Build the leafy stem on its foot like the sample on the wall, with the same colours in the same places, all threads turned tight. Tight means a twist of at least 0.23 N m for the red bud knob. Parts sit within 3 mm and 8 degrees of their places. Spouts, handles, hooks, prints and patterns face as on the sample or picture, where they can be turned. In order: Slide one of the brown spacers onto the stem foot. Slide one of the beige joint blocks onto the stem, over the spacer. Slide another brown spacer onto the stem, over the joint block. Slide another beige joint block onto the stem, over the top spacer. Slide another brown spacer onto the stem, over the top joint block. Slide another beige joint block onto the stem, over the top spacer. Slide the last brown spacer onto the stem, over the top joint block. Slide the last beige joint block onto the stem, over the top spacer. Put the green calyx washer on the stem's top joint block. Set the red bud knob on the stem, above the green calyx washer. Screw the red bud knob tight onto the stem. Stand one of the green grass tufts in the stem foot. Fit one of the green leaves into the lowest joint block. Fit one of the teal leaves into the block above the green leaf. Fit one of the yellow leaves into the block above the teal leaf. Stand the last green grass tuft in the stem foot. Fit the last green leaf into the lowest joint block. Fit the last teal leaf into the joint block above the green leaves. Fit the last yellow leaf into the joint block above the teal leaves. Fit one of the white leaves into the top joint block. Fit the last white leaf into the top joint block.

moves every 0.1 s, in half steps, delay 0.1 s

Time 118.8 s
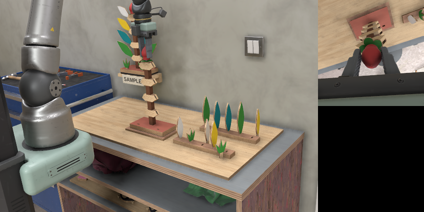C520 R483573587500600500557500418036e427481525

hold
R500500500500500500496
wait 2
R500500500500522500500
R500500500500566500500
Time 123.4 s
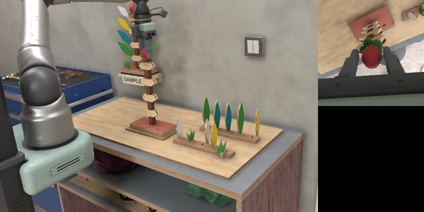C520 R483573587500600500549500413045e395509565

R500500500500416500500e511470474
R500500500500400500500
R500500500500396500500
R500498500500396500500
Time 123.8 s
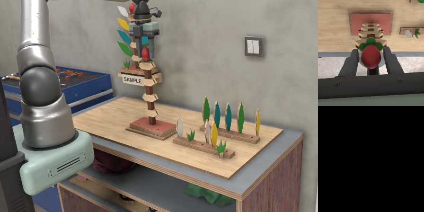C520 R483573587500600500581500442045e397503560

R500500500500396500500
R498500500500396500500e523466464
R500498500500398500500
R500500500500396500500
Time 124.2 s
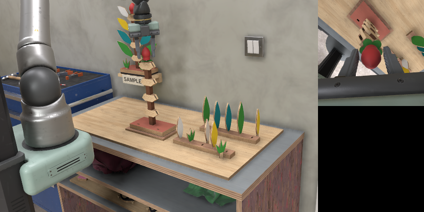C520 R483573587500600500598500518045e402494551

R500500500500396500500
R500500500500396500500
R500500500500398500500e524482472
R500500500500398500500
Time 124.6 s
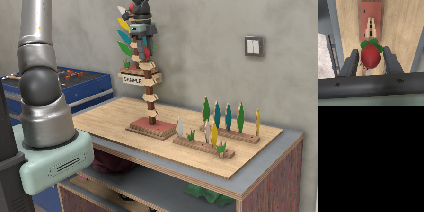C520 R483573587500600500548500588045e408488543

R500500500500396500500
R500498498500396500500
R500500500500396500500
R500500500500396500500e518494485
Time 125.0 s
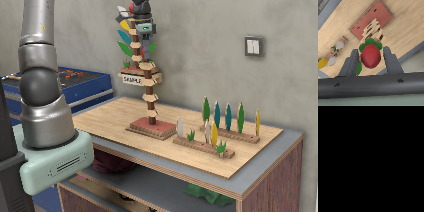C520 R483573587500600500471500596045e414484537

R500500500500396500500
R500500500500396500500
R502500500500398500500
R500500500500398500500
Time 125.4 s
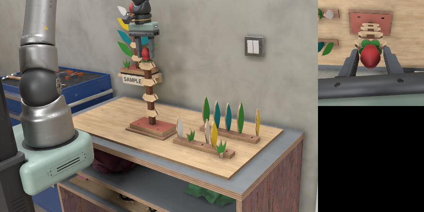C520 R483573587500600500411500546045e418483533

R500500500500396500500
R500500500500396500500e509498491
R500500500500396500500
R498500500500396500500
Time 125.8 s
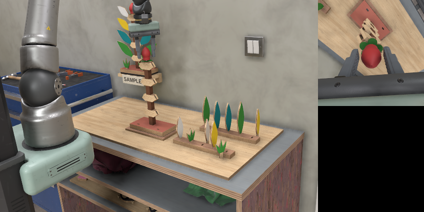C520 R483573587500600500405500469045e421482530

R502500500500396500500
R500500500500396500500
R500500500500396500500
R500500500500396500500
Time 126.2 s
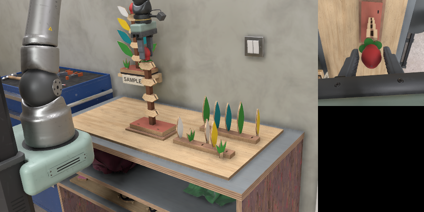C520 R483573587500600500447500415045e424481527

R500500500500396500500e505498493
R500500500500396500500
R500500500500404500500
R502500500500442500500
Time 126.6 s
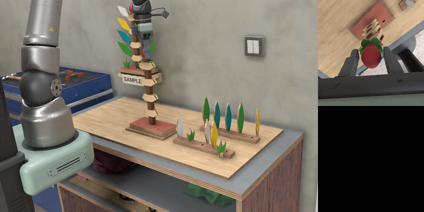C520 R483573587500600500533499406045e426481525

R500500500500480500500
hold
hold
R498500500502500500496
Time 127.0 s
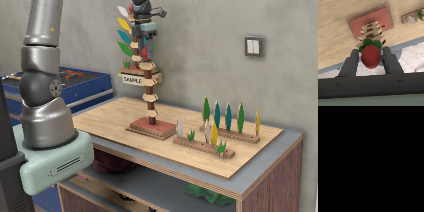C520 R483573587501600499557499418045e427481525

hold
R500500500500500500496
hold
R500500500500500500496
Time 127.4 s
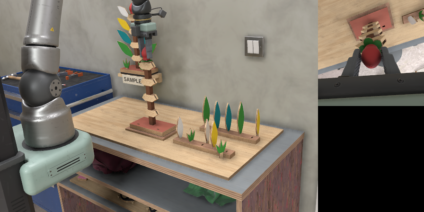C520 R483573587501600500557500418037e427480524

hold
R500500500500500500496
hold
R500500500500508500500
R500500500500544500500
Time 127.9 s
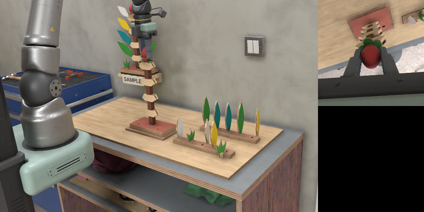C520 R483573587501600500556500417033e427480524

R500500500500584500500
R500500500500602500500
R500500500500604500500e486502514
R500500500500604500500
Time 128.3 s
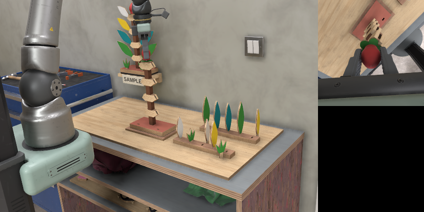C520 R483573587500600500497500400033e426481525

R500500500500604500500
R500500500500602500500
R500500502500604500500
R500500502500604500500
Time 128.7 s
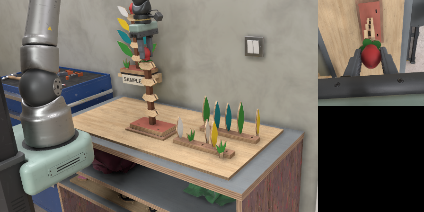C520 R483573587500600500434500425033e423481528

R500500502500604500500e484504514
R500500500500604500500
R500500502500604500500
R500500502500604500500
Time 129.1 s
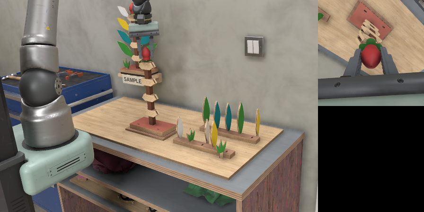C520 R483573587500600500400500495033e420482531

R500500502500604500500e480506517
R500500500500604500500
R500500502500604500500
R500500502500604500500e479510521
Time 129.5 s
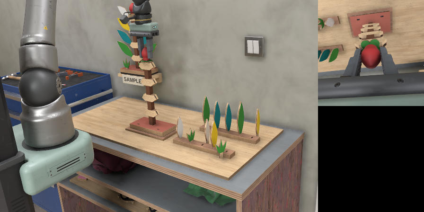C520 R483573587500600500433500575033e417483534

R500500502500604500500
R500500500500604500500
R500500500500604500500e474516528
R500500500500604500500
